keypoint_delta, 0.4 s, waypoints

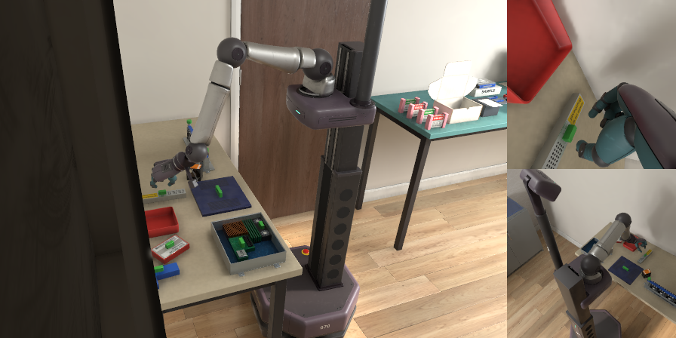R -314 866 1350, -18 83 54, -95 0 -32, 23, tips 15 20 124, 15 74 125, 6 43 74, -10 40 66, -21 39 60. Base. Camera 1801, 2 50 86, 100 -3 0

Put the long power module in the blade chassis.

R490548528497498499505499502t500500500i500500500m499501499r500500500l500500500 B500500500
